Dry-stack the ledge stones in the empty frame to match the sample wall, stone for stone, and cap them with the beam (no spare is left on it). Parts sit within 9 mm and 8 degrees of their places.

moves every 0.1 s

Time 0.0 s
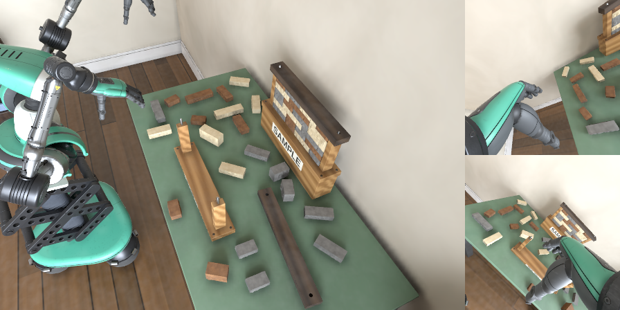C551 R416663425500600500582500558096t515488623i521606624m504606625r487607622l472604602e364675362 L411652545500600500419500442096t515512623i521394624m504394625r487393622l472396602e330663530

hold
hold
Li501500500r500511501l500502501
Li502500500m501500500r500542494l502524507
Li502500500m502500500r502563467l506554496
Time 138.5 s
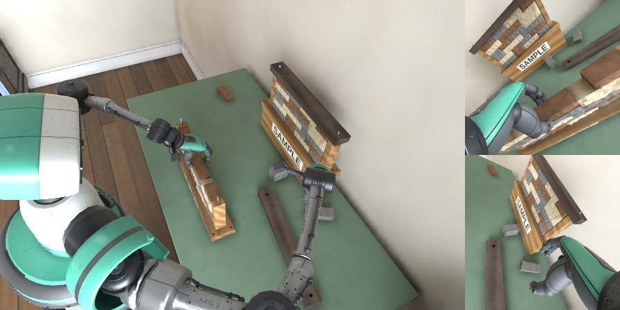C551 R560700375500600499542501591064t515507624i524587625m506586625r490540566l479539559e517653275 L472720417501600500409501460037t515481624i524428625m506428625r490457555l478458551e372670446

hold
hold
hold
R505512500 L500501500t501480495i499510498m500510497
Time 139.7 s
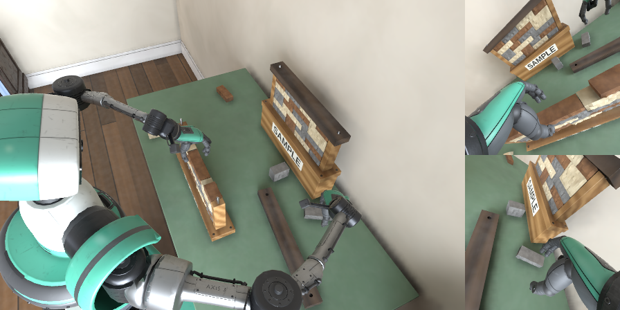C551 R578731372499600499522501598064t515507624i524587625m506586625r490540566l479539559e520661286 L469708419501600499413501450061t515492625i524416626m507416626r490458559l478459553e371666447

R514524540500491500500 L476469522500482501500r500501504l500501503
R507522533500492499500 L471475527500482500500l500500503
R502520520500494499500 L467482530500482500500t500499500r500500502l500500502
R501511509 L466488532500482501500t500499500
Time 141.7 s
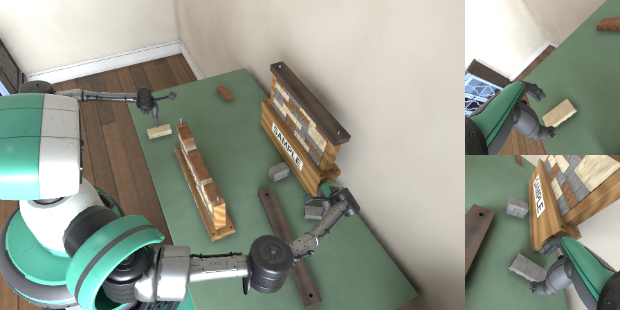C551 R581740384500600499512501599064t515507624i524587625m506586625r490540566l479539559e520670308 L420735489501600499529499404064t515493625i524414626m507413625r490459566l478461560e345668443

L497525507500490500500
L499513502501495500500
hold
hold
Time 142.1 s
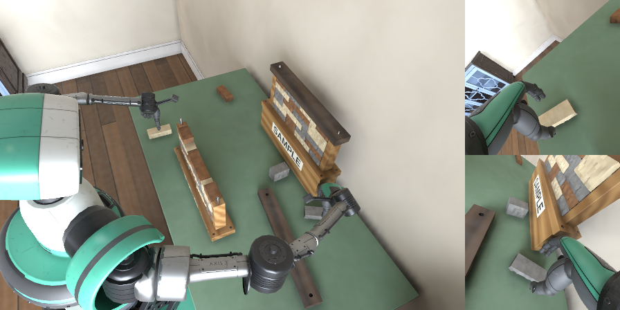C551 R581740384500600499512501599064t515507624i524587625m506586625r490540566l479539559e520670308 L420740490501600500536500407064t515493625i524414626m507413625r490459566l478461560e348671444

hold
R500508500t500503500i500497500m500497500
R501518499t500505500i500495500m500495500
R500524499i500495500m500495500
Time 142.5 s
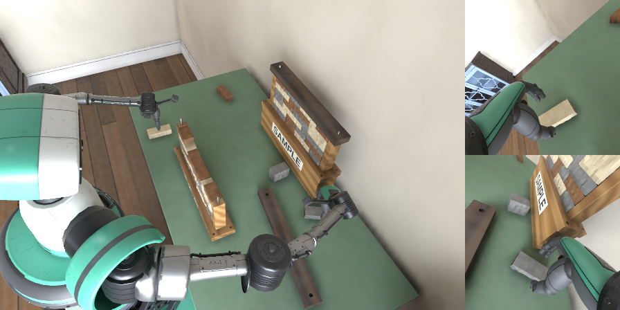C551 R581745384499600499512501599057t515510624i524583625m506583625r490540566l479539559e520672310 L420740490501600500536500407064t515493625i524414626m507413625r490459566l478461560e348671444

R500525500501499499500t500505500i500495500m500495500
R500521501t500504500i500495500m500495500
R501515500t500504500i500495500m500495500
R500508500t500504500i500495500m500495500
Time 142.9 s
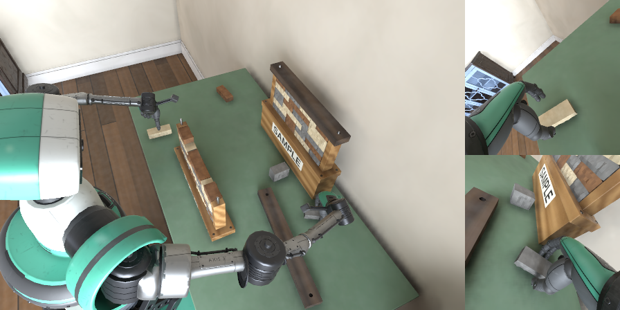C551 R581753384500600500511500599048t515515624i524578625m506578625r490540566l479539559e518678314 L420740490501600500536500407064t515493625i524414626m507413625r490459566l478461560e348671444

R500504500t500504500i500495500m501500500
R500502499t500504500i501500500m500501500
Rt500504500i500501500
Rt501505499i500496499m500496499
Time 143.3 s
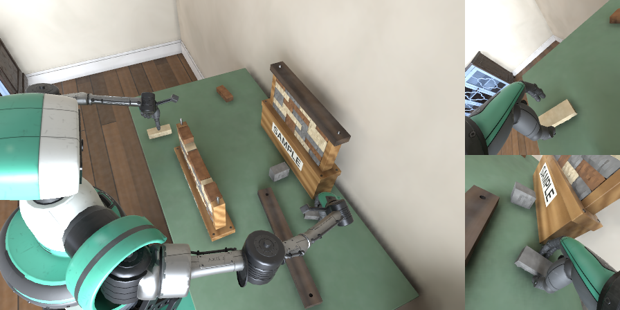C551 R581754384500600500511500599043t515519624i524576626m506577625r490540566l479539559e517678315 L420740490501600500536500407064t515493625i524414626m507413625r490459566l478461560e348671444

Rt502519496i499488498m500489497r500500498l500501498
R500498500t503532490i498481496m499483495r500500497l501500497
R497488499t503536487i498480495m499482494l501501497
R493476498t503537487i498480495m499482494r500500497l501501497e509480475
R482467496r500500497 L499499499
